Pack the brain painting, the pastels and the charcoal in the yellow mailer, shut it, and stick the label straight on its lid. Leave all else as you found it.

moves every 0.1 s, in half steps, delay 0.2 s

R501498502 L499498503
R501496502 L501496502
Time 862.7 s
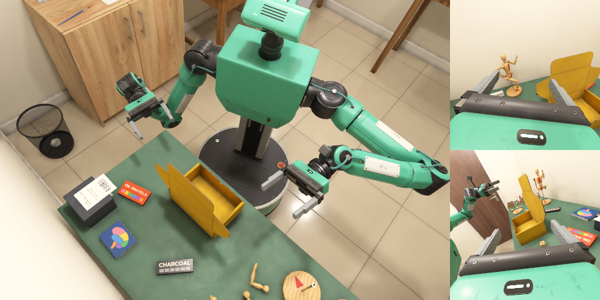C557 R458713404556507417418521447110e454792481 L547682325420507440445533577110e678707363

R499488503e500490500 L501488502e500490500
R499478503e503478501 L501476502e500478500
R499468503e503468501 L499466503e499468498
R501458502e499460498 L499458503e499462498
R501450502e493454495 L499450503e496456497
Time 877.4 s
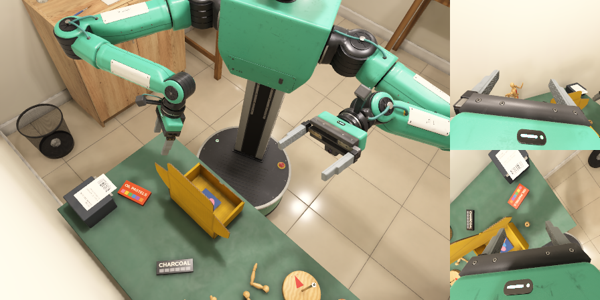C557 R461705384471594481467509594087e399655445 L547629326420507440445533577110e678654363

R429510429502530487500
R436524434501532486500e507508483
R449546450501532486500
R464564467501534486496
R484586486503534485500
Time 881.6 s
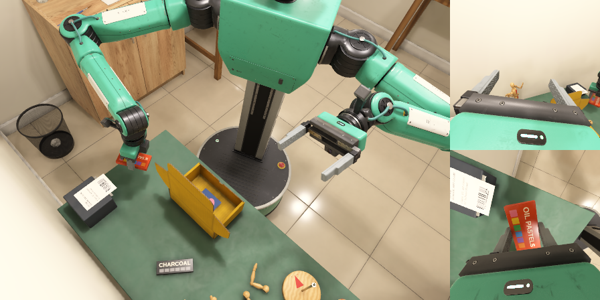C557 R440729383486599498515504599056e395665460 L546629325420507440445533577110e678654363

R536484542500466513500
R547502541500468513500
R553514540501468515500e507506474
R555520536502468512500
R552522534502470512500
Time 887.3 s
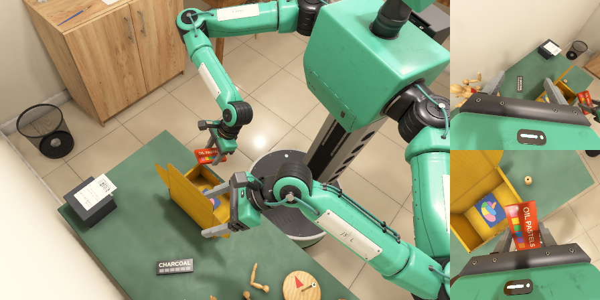C557 R505729384468594486458500591056e485666478 L499669309427568493502513599083e621657274

R495496410498464501500 L452578478507490467500
R496496416498466501500 L456586480506490469500
R498496436498474501500 L464594483506490472500
R500498457499482498500 L470598486506492477496
R499498480500490500500 L477602490505494484500
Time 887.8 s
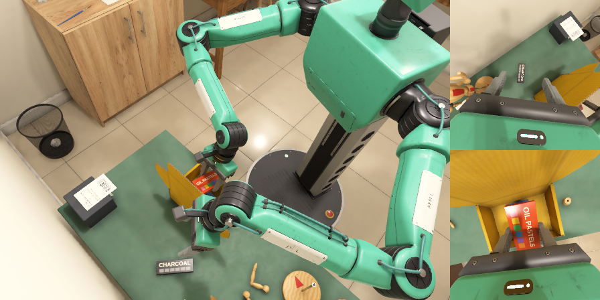C557 R503729359475594476431500572056e486665461 L486691303452587494496504600079e602659280

L481604494502496487500
R502496504498500501500 L486604494502496487500
L486604494502496490500
L486602496503498492500e467534531
L489592497503498492497
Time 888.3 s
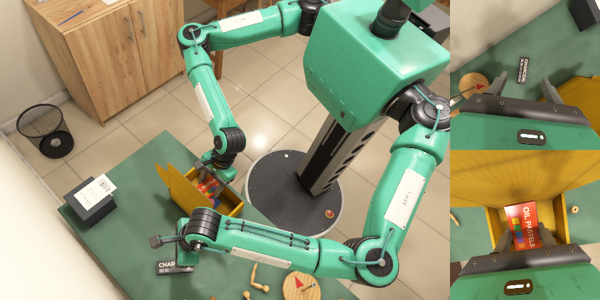C557 R503728355476594474426500568056e487664457 L480720300466594496491501600075e591669288

L491568496501498493500
L495548498500498496500
L498520501
hold
L503496501500500500500
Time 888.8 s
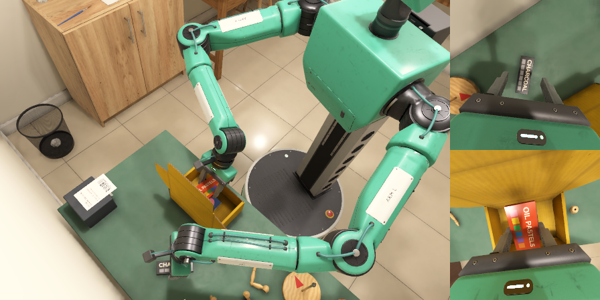C557 R503729355476594474426500568056e487664457 L477740298473596497489500599072e585676295

hold
hold
hold
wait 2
L503496505
L503494505
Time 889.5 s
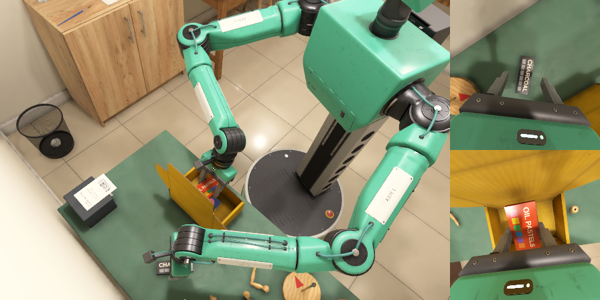C557 R503729355476594474426500568056e487664457 L477740298473596497489500599072e585677295

hold
hold
hold
R500518500 L496518502
R497540499 L490538503
R495564498e508530494 L487556505500502500500
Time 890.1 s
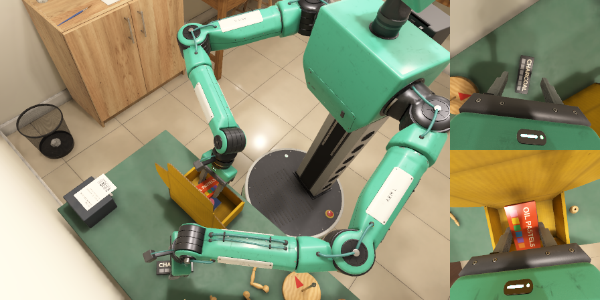C557 R503729355476594474426500568056e487664457 L477740298473596497489500599072e585677295

R492576497 L485562501
R496576497 L490554503498502501500
R499562498 L495536503498500501465
R500544500 L498516501
R501532502500500500518
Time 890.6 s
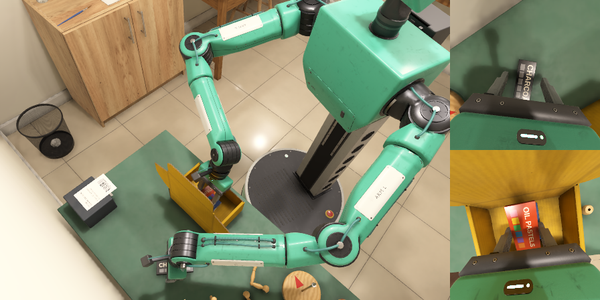C557 R502746354476594474426500568056e490673455 L473754299473596497491500600072e580683301

R502516504
R501504502
hold
hold
hold
R502480504 L508476503
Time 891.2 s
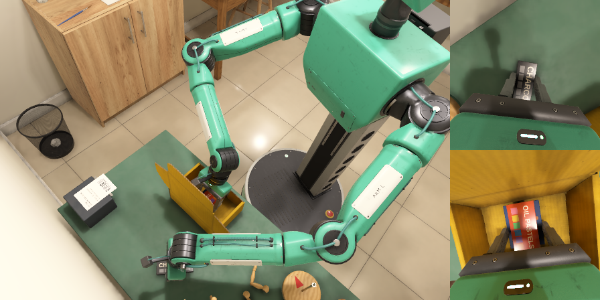C557 R502753354477594474426500568073e491677455 L473757298473596497490500600039e579684303

R503456505 L514450506
R504428507498500501500 L511422512e508464476
R500414513496498502500e483452518 L505404522
R476416528491490505500 L498392530
R450434542484482508500 L496394536
